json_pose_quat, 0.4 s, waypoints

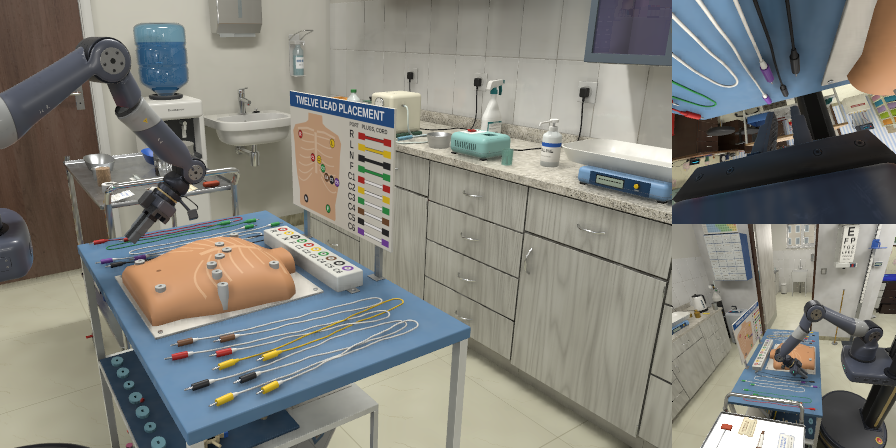R 410 119 70, -73 -1 -68, 3 -100 -2, 21. Base. Camera 103 -1300 563, 51 79 -32, 84 -55 -1
{"arm": {"position": [0.410, 0.119, 0.070], "rotation": [0.004, -0.918, -0.017, 0.397], "gripper": 0.021}, "base": [0.000, 0.000, 0.000]}

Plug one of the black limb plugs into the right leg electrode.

{"arm": {"position": [0.409, 0.127, 0.043], "rotation": [-0.003, -0.914, -0.011, 0.405]}}
